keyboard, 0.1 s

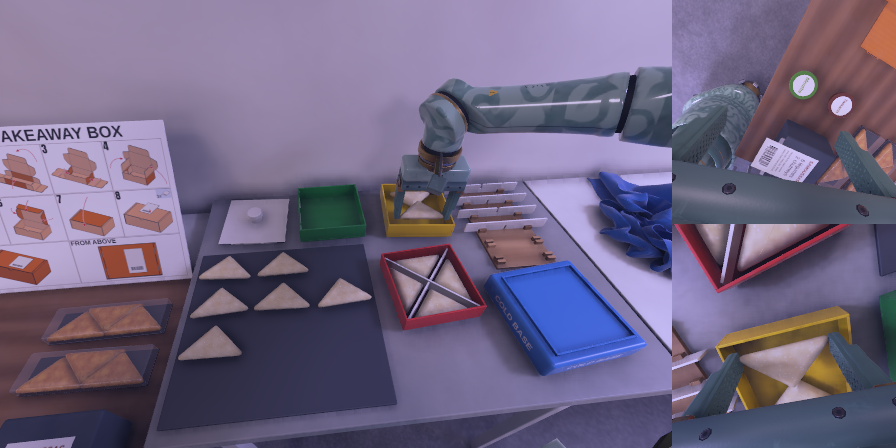R 173 415 439, 0 100 0, -100 0 3, 87. L -463 316 -68, 1 100 -1, -35 1 94, 110. Base. Head -21 46. Camera 471, 0 71 70, 100 0 0

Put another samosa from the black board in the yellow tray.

R> f8 s1 x3
